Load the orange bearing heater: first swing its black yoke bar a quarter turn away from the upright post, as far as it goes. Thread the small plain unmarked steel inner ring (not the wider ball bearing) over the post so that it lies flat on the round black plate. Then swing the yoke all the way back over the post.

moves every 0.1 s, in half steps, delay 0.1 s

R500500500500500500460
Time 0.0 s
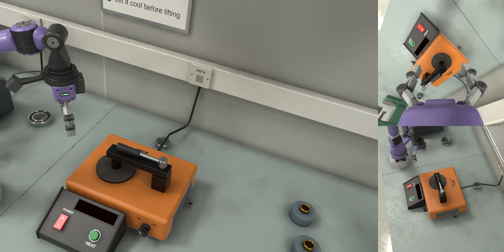C539 R446621393500600500459500591082

R510508498500502500460
R526522495500506500460
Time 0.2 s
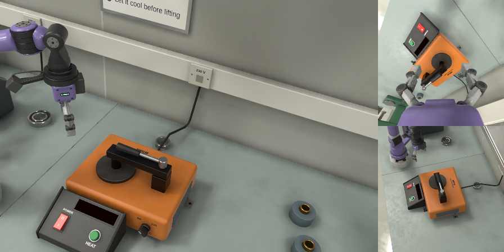C539 R446621393500600500460500591082

R543536494500510500500
R556546492500512500460
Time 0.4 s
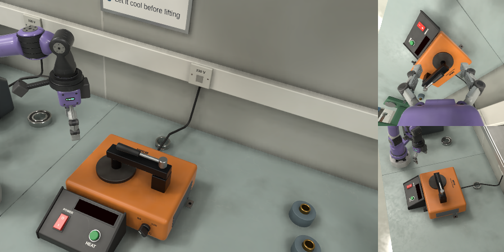C539 R450624392500600500462500593073

R561552490500512500460
R564554491499512498460
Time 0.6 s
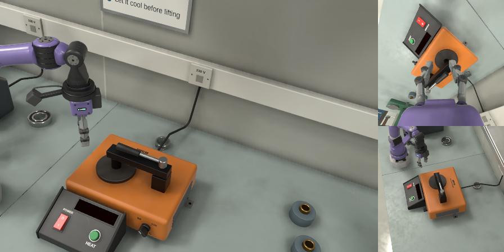C539 R456630392499600500467500594041

R563556493499514498460
R563558493499514498464
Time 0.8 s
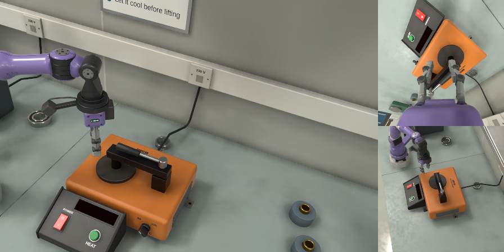C539 R463636391499600500471500596026

R556554498501510497500
R548550504
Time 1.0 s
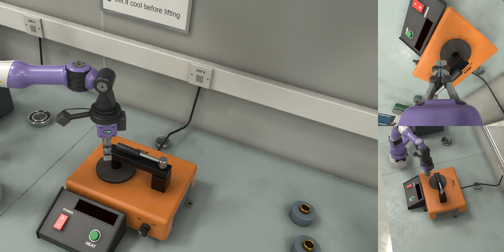C539 R470642390499600500476500597000

R535538515
R523520527500500496500
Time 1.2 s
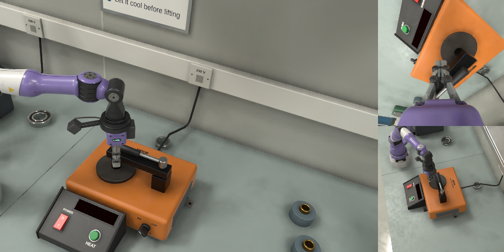C539 R474647391499600500477500597000

R515506542500500491500
R513500553501500484500
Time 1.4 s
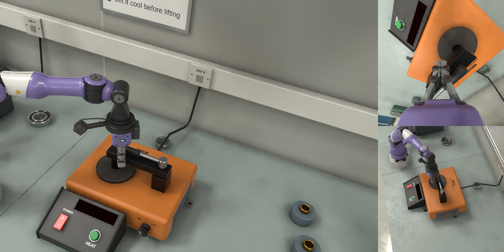C539 R476649394501600500477500597000

R525500565503500479500
R538500573504498476500
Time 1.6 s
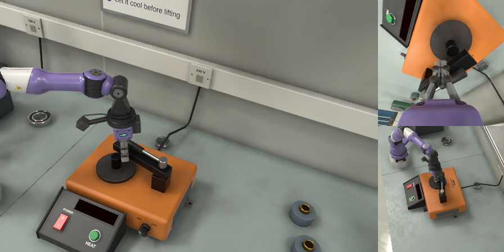C539 R478649400508600500478501597000

R554500570505498473500
R568500562507498473500
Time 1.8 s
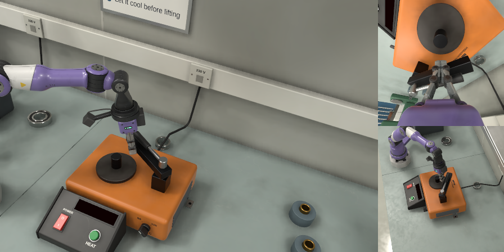C539 R483649408516599502477502597000

R576498547509498472500
R578498532508500470500
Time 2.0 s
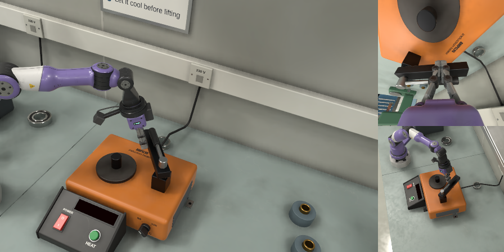C539 R490649413526597504477502597000

R567498518508500474500
R552498507507498481500
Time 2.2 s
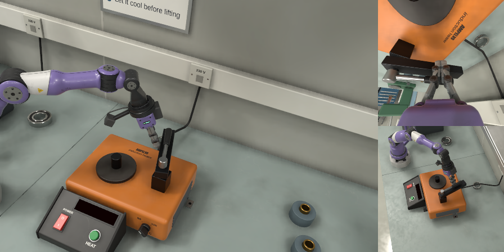C539 R498649416535593506478502597000

R536498501505498487500
R524498500504498489500
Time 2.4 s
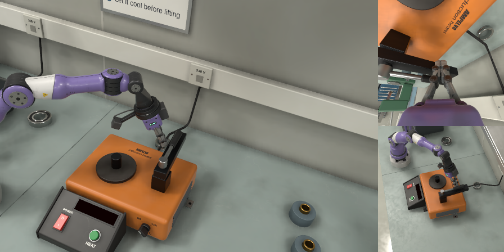C539 R502649416540591508477501597000

R514498498
R513498499
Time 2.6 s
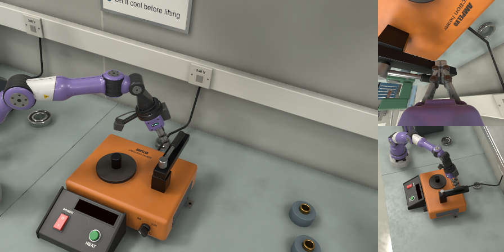C539 R503649416541591509477500597000

R503494503
R492488506
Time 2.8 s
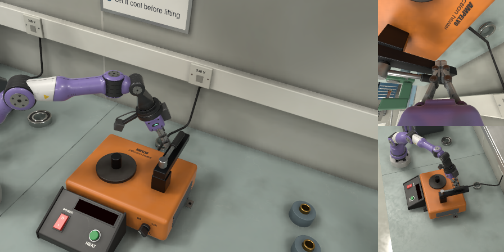C539 R503649416541591509477500597000

R482484508
R474486510
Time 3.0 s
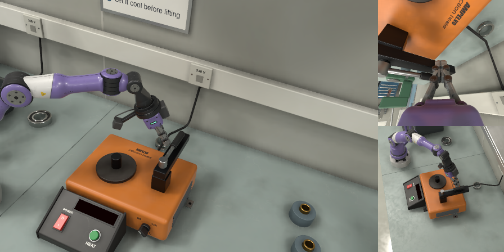C539 R502648417543590510477500597000

R480490509
R491496504
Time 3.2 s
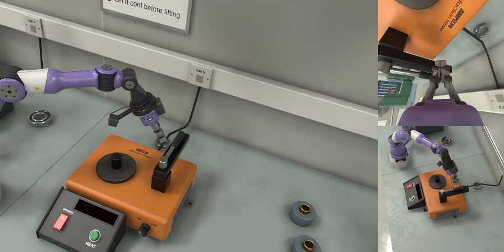C539 R499646418543590510477500597000

hold
hold
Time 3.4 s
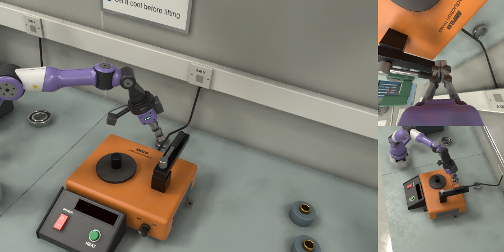C539 R499646419543590510477500597000

R490508518507506501500
R482520539513512500500
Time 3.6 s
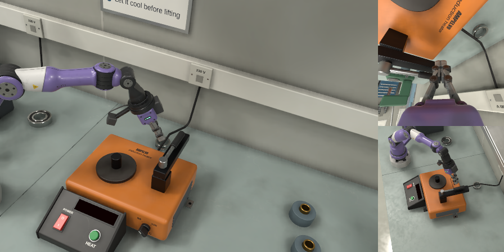C539 R499646419543590510477500597000

R484532556518518501500
R485544568521520502500
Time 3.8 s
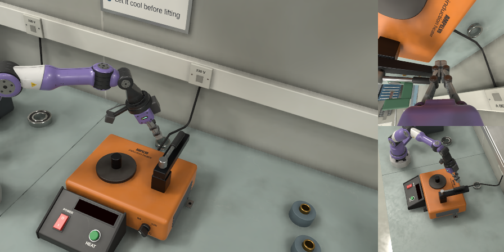C539 R497649424543589513483494598000

R487552572521522503500
R489556573521524503500
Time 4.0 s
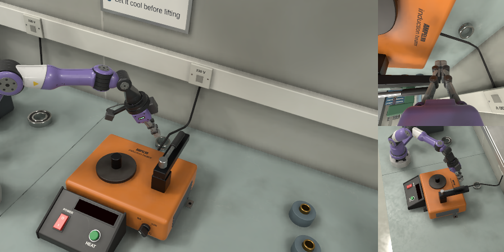C539 R495654432544588516491486599000

R494558573523524503500
R496560572522522505500
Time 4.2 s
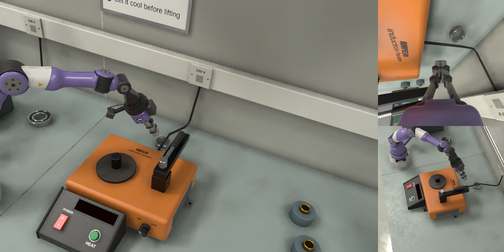C539 R494661440545587519501478598000

R500560568517518503500
R503558560511514499500
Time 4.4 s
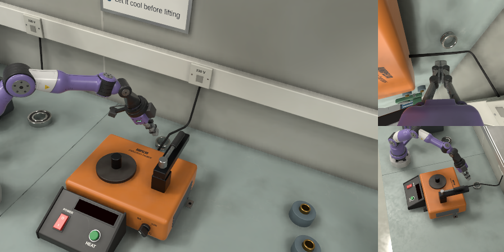C539 R494667448545587522509471595000

R505550546504508498500
R508538527
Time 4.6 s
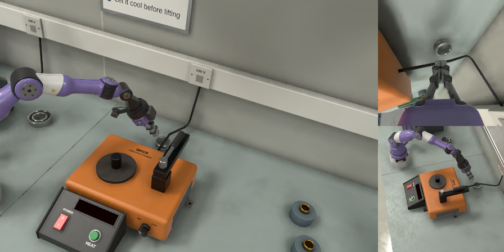C539 R494674454546586523513468594000

R506520513499500498500
hold
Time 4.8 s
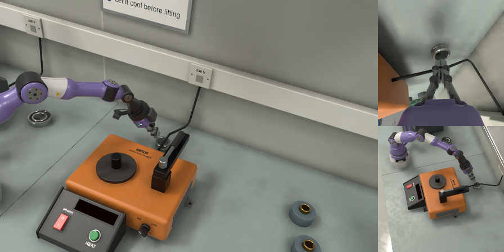C539 R495677456546586522514469594000

R500500500500500500500
hold
R503502501
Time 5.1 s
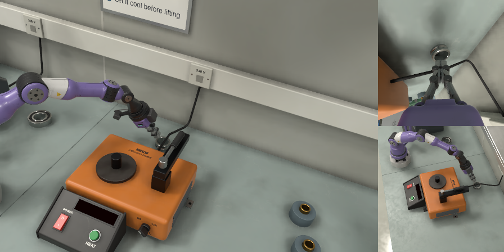C539 R495677457547586522514469594000

R511516504
R516530506
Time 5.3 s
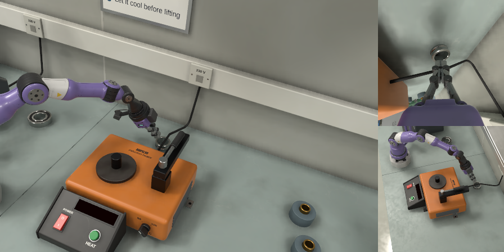C539 R495678457547586522514469594000

R519536507
R517532508
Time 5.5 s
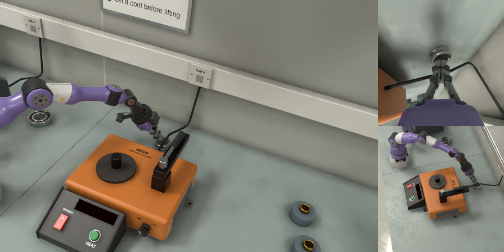C539 R497682458546586522514469594000

R502526505
R487518501
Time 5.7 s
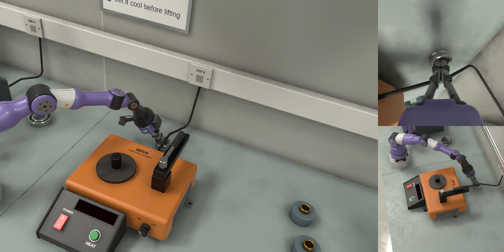C539 R499685458546586522514469594000

R465510496
R448504493
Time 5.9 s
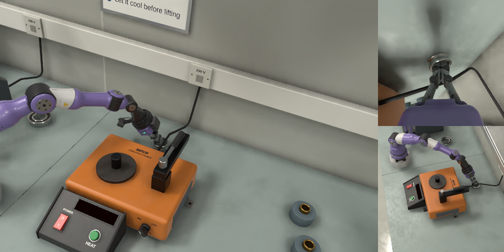C539 R497686458547586522514468594000

R446502492
R450500492
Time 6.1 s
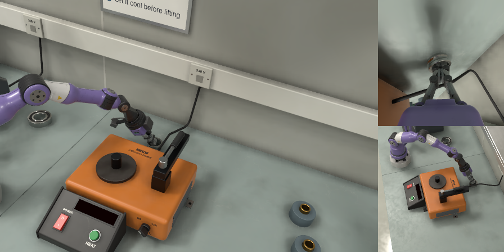C539 R491687457547586522513468594000

R464484492
R479474492
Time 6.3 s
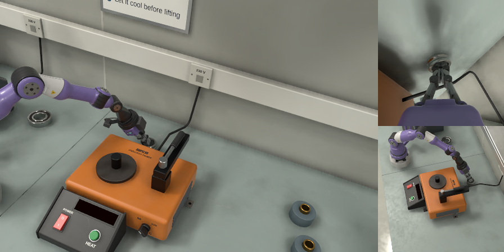C539 R486686457547586522513468594000

R493470494495496502500
R499476498491490504500
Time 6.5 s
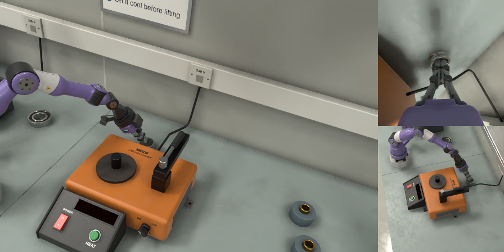C539 R484683456547586522513469594000

R505482502485484505500
R508488503476478506500
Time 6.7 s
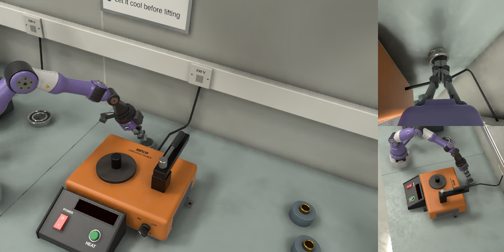C539 R484680456544587520509473596000

R509492505475474507500
R511492506475474507500
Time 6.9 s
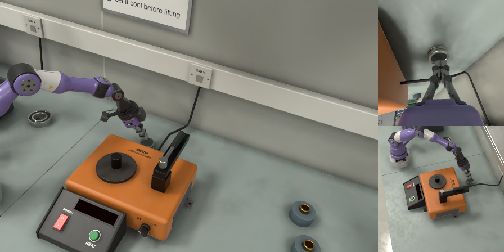C539 R485679456540590515501483599000

R511492506478478505500
R509494505482482504500
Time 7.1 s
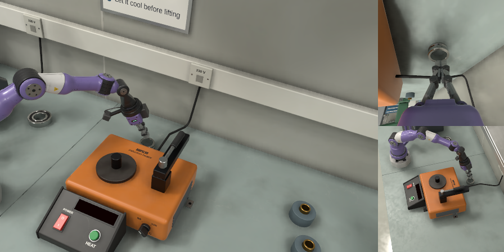C539 R486678457536593511492492599000

R503496503488486503500
R501498502492492501500
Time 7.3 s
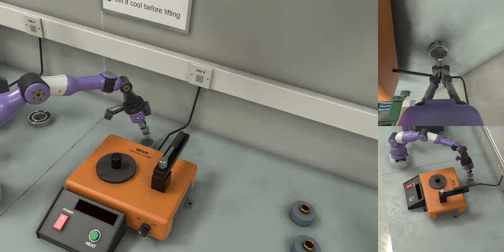C539 R487678457534594507485498599000

hold
hold
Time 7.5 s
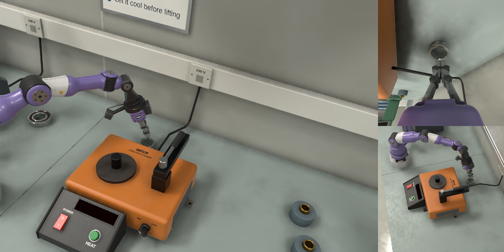C539 R487678457534594506483500599000

hold
R500500500500500500540
R500500500500500500540
R502500499500500500540
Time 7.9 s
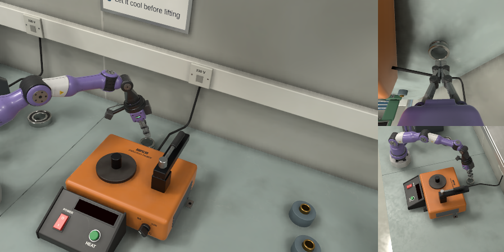C539 R487678457534594506483500599000

R500500500500500500540
R500500500500500500540
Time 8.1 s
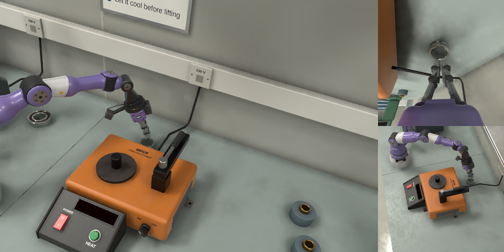C539 R487678457534594506483500599010

R501500502500500500540
R500500500500500500532
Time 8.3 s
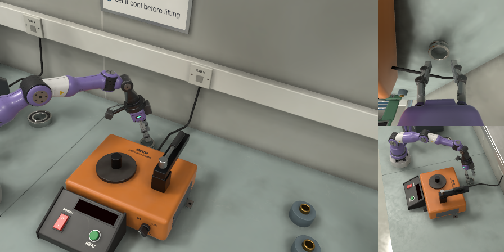C539 R487678457534594506483500599046

hold
hold
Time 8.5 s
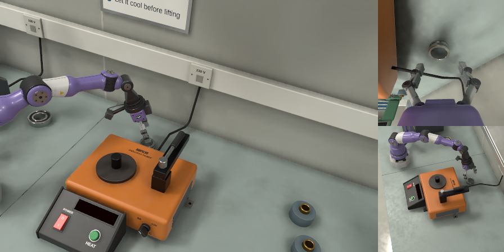C539 R487678457534594506483500599074

hold
R502508499
R501524497501500497500
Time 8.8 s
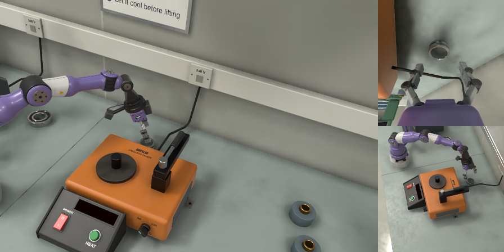C539 R487678457534594506483500599074

R500536496502500495500
R499538494502500495500
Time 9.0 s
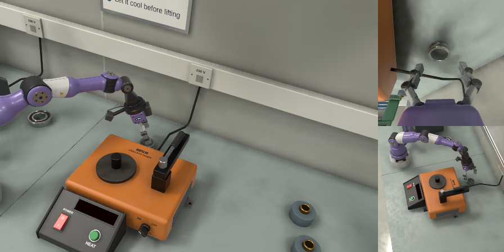C539 R487680457535594506483500599074

R500534496
R501526497
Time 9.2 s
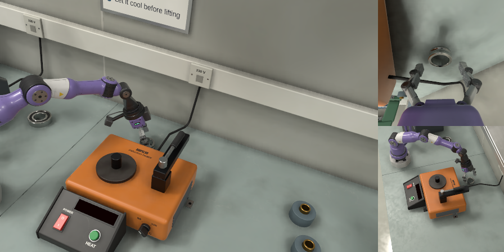C539 R487684456537593507483500599074

R500516500
hold
